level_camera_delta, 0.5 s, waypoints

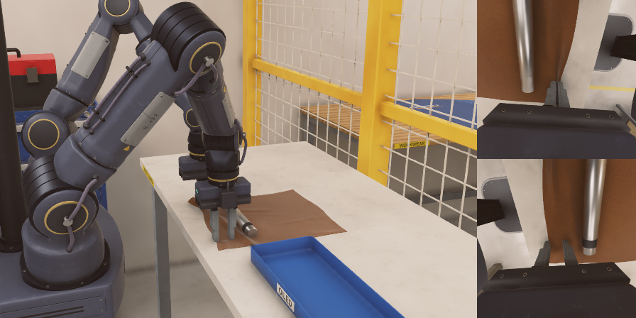R -33 518 1101, 0 100 0, 95 0 33, 24. L -84 513 1266, 1 100 0, -95 0 -33, 2. Base. Camera 531, 0 30 95, 100 0 0

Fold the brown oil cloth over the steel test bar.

R506503502500500500476 L500500500500500500499 B500500500
